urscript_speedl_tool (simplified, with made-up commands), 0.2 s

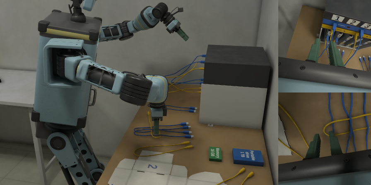R 67 735 1303, -1 100 -1, -1 1 100, 22. L 255 421 1780, 69 70 -16, -23 1 -97, 22. Base. Camera 1632, -1 39 92, 100 2 0

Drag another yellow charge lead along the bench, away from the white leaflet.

right: speedl(in_tool([-0.001, 0.000, 0.007, 0.00, 0.01, -0.04]), a=5)
right: rq_move(205)
left: speedl(in_tool([0.000, 0.000, 0.000, 0.00, 0.00, 0.00]), a=5)
left: rq_move(204)
set_base([0.000, 0.000, 0.00])
